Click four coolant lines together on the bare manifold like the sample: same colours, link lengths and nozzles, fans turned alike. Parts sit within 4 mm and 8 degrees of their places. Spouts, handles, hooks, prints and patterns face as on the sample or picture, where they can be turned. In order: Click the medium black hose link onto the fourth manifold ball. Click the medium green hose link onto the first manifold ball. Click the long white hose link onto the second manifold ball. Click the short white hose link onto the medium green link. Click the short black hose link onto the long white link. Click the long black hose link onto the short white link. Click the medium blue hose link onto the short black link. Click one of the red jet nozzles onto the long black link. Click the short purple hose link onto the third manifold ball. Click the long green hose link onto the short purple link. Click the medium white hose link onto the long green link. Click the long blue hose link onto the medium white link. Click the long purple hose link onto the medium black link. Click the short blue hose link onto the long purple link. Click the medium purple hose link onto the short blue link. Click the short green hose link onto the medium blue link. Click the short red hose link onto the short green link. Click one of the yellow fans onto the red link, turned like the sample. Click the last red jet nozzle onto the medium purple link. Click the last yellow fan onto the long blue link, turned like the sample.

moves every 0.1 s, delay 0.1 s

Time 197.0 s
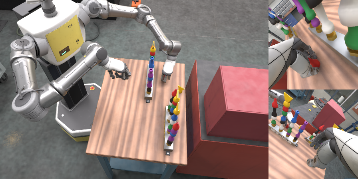C556 R477717416500600500600500495041t514522634i526579635m507580635r489544571e396673349 L550793470500600500529500596023t515470634i526430635m507431635r489457569e511730564

L499474500t501487497r500500497
L498460500t501487497r500500497
L497451499t501487497r500500497e508475503
L498444498t501487497r500499497
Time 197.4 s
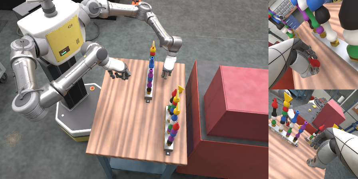C556 R477717416500600500600500495041t514522634i526580635m507580635r489544571e396673349 L550781470500600500529500596023t515470634i526431635m507431635r489457565e512726566

L497442497t501487497r500499497
L495441495t501487497
L492441493t501487497r500499498
L490443490t501487497
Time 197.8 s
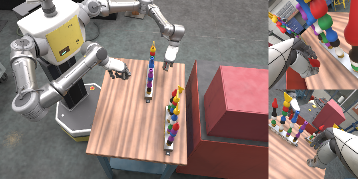C556 R477717416500600500600500495041t514522634i526580635m507580635r489544571e396673349 L549757469500600500529500596023t515471634i526431635m507431635r489456562e515714567

L488443487t501487497r500499499
L484446482t501487497r499498499
L481449478t501487497
L476453473t500487497
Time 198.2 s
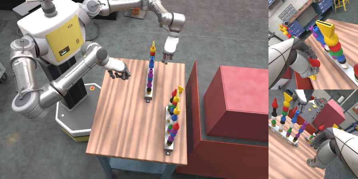C556 R477717416500600500600500495041t514522634i526580635m507580635r489544571e396673349 L544735463500600500529500596023t515471634i526431635m507431635r489454560e518705564

L472458469t500487497
L468467464t500487497
L465477460t500486497e510493465
L467488462t500486497
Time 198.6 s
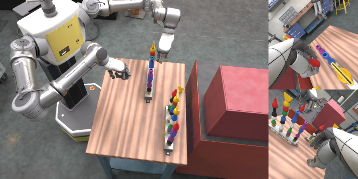C556 R477717416500600500600500495041t514522634i526580635m507580635r489544571e396673349 L532719449500600500529500596023t515471634i526431635m507431635r488453560e522700553

L470496466t500487497
L477503475t500487496
L484506484t500487496
L492504493t500487496
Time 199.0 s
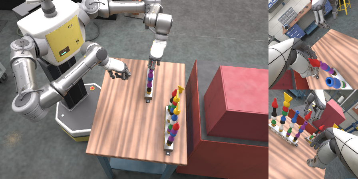C556 R477717416500600500600500495041t514522634i526580635m507580635r489544571e396673350 L522718436500600501529499596023t515471634i526431635m507431635r488453560e525699541

L497501498t500487497
Lt500487497
Lt500487497i499506499
Lt501483495i499508498m500508497
L498502500500500501500t502472490i498513496m499513494r501501501
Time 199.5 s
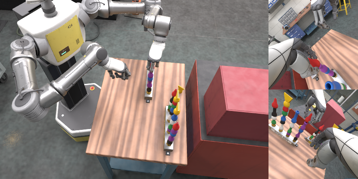C556 R477717416500600500600500495041t514522634i526580635m507580635r489544571e396673350 L521719435500600500529500596023t515471634i526431635m507431635r488453560e525700539

L498506501t503467487i497516494m499516492
L498510501500500501500t503466487i497517494m499517492
L499511501t503467487i497518494
L499514500t503467487r500499499
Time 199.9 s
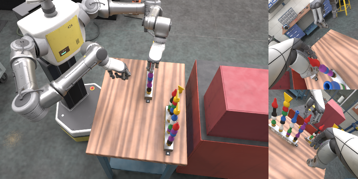C556 R477717416500600500600500495041t514522634i526579635m507580635r489544571e396673349 L521722435499600500529500596022t515469634i525431635m506432635r489454561e525702540

L498517500t503467487
L498519500t502467487
L499519500t504467487
L500511500t504467487m500516494
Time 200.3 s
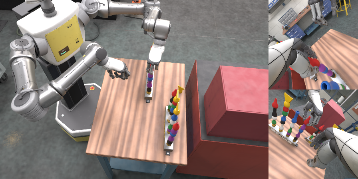C556 R476717416501600500600499495041t514522634i526580635m507580635r489544571e396673349 L520725435499600499529501596021t515469633i526431635m506432634r489453560e525704541

L499500501t504467487
L499499501t504467487
Lt504467487m499517493
Lt504467487
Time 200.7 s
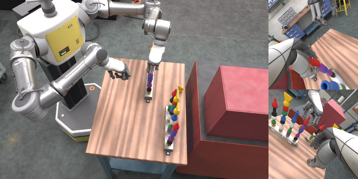C556 R477717416500600500600500495041t514522634i526580635m507580635r489544571e396674349 L521725435498600500529501596021t515469633i526431635m507432635r489453560e525704540

Lt504467487
Lt504466487
Lt504466487
L499499500t504466487
L499497500t503474492i498513496m499513495
L498498500t501491498i499505499m500505498
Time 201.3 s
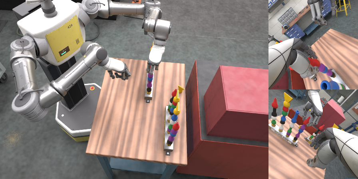C556 R477717416500600500600500495041t514522634i526579635m507580635r489544571e396673349 L521725435498600500529500596021t515469634i526431635m507432635r489453560e525704541

L498499500t500501500i500499500m500500499
L498498501500500499500m500499500
L498494501499500498500i500499500
L498485500499499498500t500500499i500499500m500499500
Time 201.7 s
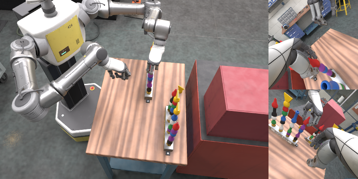C556 R477717416500600500600500495041t514522634i526580635m507580635r489544571e396673350 L521725435499600500529500596026t515472634i526429636m506430636r489453560e525704540

L499474500500497499500t500502499i500497499m500498499
L501464501500496500500t499506500i500494500m501493500r500502503
L506462501500495500500t499507501i500492500m500491500r500503507
L520482503500495500500r500503507
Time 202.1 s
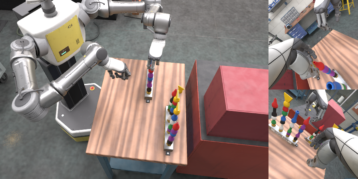C556 R476717416500600500600500495041t514522634i526580635m507580635r489544571e396673350 L521713435500600499525501597033t514475633i526425635m507426635r489454562e525699540

L534508506500495500500m500496500r500502507
L539528507500494500500r500501505
L537535507500494500500
L534538506500494500500
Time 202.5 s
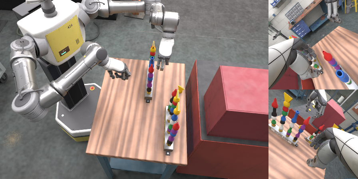C556 R477717416500600500600500495041t514522634i526580635m507580635r489544571e396673349 L535718437500600500517500599042t514479634i526421635m507420635r489457570e525699541

L532540506500494499500
L530541505500494499500
L529541505500495499500
L529542505500495499500
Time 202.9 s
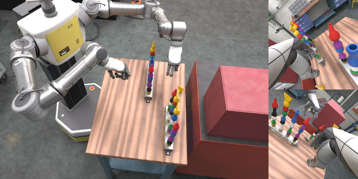C556 R477717416501600500600499495041t514522634i526580635m507580635r489544571e396673349 L549735440499600500509500600042t514479634i526421635m507420635r489457571e524706543

L529542505500494499500
L528543505500494499500e497516496
L527543504500494499500
L525544504500494499500
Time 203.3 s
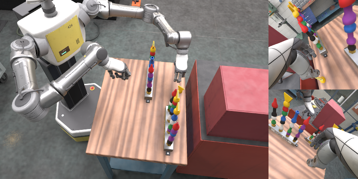C556 R477717416500600500600500495041t514522634i526580635m507580635r489544571e396673349 L562753442499600500501500600042t514479634i526421635m507420635r489457571e522714543

L524543504500494499500
L521540503500495499500
L517536502500496499500
L511527501500497499500
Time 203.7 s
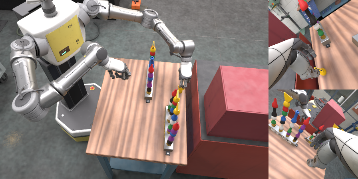C556 R477717416500600500600500495041t514522634i526580635m507580635r489544571e396673349 L572770443499600500493500600042t514479634i526421635m507420635r489457571e521721540

L505519501500497499500
L501509501
L499502500
hold
